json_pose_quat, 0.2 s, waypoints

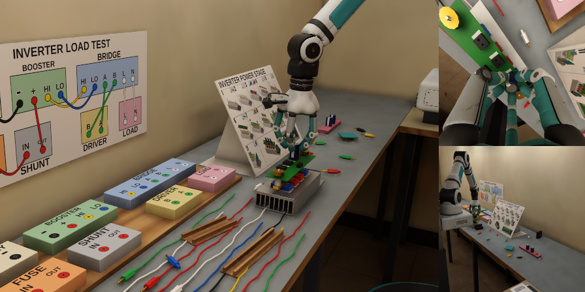R 429 423 133, 1 0 -100, -1 -100 0, 31, tips 0 -24 147, 22 -8 146, 14 19 146, -14 19 147, -23 -7 146. Base. Camera 37 1657 523, 43 -85 -30, -89 -46 5
{"arm": {"position": [0.429, 0.423, 0.133], "rotation": [0.002, -1.000, 0.003, -0.003], "gripper": 0.031, "thumb": [0.000, -0.024, 0.147], "index": [0.022, -0.008, 0.146], "middle": [0.014, 0.019, 0.146], "ring": [-0.014, 0.019, 0.147], "little": [-0.023, -0.007, 0.146]}, "base": [0.000, 0.000, 0.000]}

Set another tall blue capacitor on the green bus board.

{"arm": {"position": [0.430, 0.418, 0.150], "gripper": 0.034, "index": [0.023, -0.008, 0.146], "middle": [0.015, 0.020, 0.146], "little": [-0.023, -0.008, 0.146]}}
